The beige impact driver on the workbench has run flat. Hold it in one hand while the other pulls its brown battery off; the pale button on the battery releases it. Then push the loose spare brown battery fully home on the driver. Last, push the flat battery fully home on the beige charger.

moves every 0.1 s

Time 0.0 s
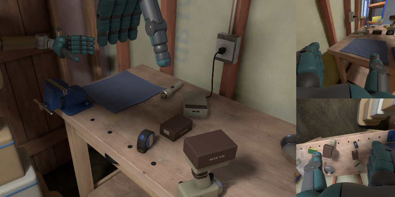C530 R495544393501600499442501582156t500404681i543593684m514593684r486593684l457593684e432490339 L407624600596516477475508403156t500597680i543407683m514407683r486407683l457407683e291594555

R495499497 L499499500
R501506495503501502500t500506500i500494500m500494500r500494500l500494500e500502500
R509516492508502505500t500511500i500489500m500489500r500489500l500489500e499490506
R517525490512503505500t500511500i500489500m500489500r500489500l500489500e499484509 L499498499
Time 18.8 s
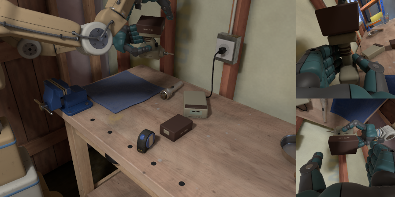C530 R501556534508579561404489527153t500409681i543588683m514588683r486588683l457588683e455557444 L500597554596501471474549417033t500533680i543475684m514475684r486475684l457475684e361592534

R499506502t500505500i500494500m500494500r500494500l500494500
R501520507501501500500t500510500i500488500m500488500r500488500l500488500
R502528510t500511500i500488500m500488500r500488500l500488500
R502525509t500510499i500488500m500488500r500488500l500488500
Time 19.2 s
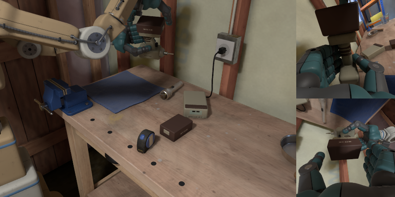C530 R503564537509578562404489527135t500417681i543577684m514577684r486577684l457577684e453561445 L500597554596501471474549417033t500533680i543475684m514475684r486475684l457475684e361592534

R500516506501500499500t500510499i500488500m500488500r500488500l500488500
R498506502t500510499i500488500m500488500r500488500l500488500
Rt500511500i500490500m500490500r500490500l500490500
Rt500511500i500495500m500495500r500501500l500495500
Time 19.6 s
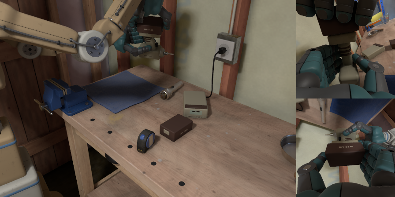C530 R503569539509578562404490527111t500428680i543564684m514564684r486564684l457564684e451564445 L500597554596501471474549417033t500533680i543475684m514475684r486475684l457475684e361592534

Rt500501500i500501500m500501500r500500499l500501500
Rt500510501i500496500m500496500r500496500l500496500
Rt500520501i500491500m500490500r500490500l500490500
Rt500528500i500488500m500487500r500487500l500487500
hold
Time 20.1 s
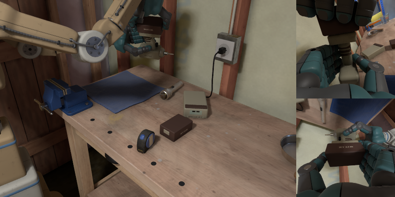C530 R503569539509578562404490527106t500431680i543563683m514563683r486564683l457563683e451564445 L500597554596502471474549417033t500533680i543475684m514475684r486475684l457475684e361592534

Rt500528499i500486500m500485500r500485500l500485500
Rt500527499
Rm500486500l500486500
Rt500526499i500487500r500486500
hold
Rt500525500m500487500r500487500l500487500
R498495497t500524500i500488500
R497490496t500523500m500488500l500488500
R497486495r500488500
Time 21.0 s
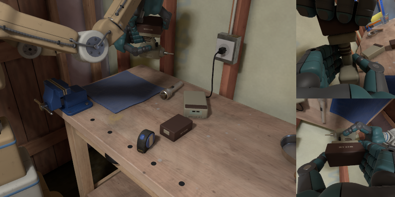C530 R503568538509578562404490527106t500431680i543563683m514563683r486563683l457563683e451563445 L500596554596501471474549417033t500533680i543475684m514475684r486475684l457475684e361592534

R497483494i500489500
R496479493
R496476492
R496483494
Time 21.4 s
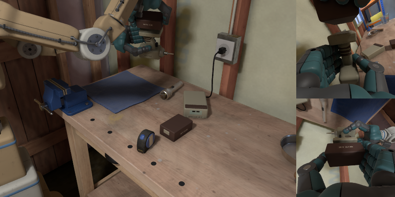C530 R503562536510578562404490527106t500431680i543563683m514563683r486563683l457563683e453561444 L500597554596501471474549417033t500533680i543475684m514475684r486475684l457475684e361592534

R497490497m500489500r500489500l500489500 L498494498
Rt500523500
hold
Rm500490500l500490500
